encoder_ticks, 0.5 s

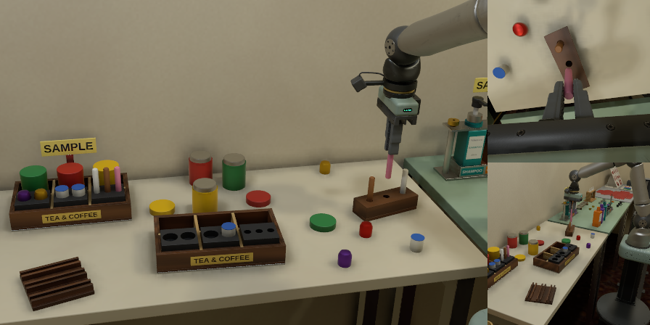R joints 83 13 6 105 -1 62 -73, 131 -449 977, 0 0 -100, -7 -100 0, 12. Torso joints 421. Camera 745 754 1573, -21 -87 -44, -97 23 2
2996,2194,2111,3239,2031,2757,1217,12,421

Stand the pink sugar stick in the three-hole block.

2907,2165,2144,3211,2029,2816,1339,10,421
